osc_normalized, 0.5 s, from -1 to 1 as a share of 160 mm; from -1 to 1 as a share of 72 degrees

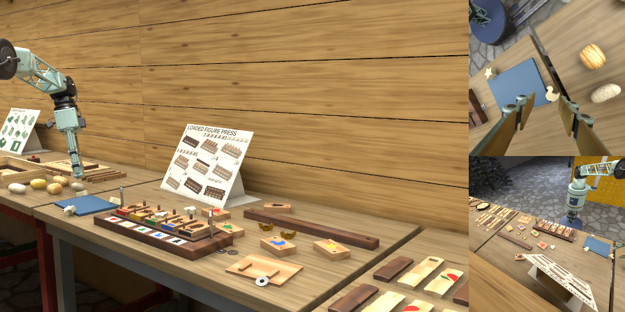R 872 561 945, -4 -33 -94, 56 77 -29, 55. Base. Camera -4 -1063 1306, 73 66 -17, 67 -74 -1

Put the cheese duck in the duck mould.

[0.005, 0.041, -0.198, -0.004, -0.001, -0.004, 0.37, 0.000, 0.000, 0.000]
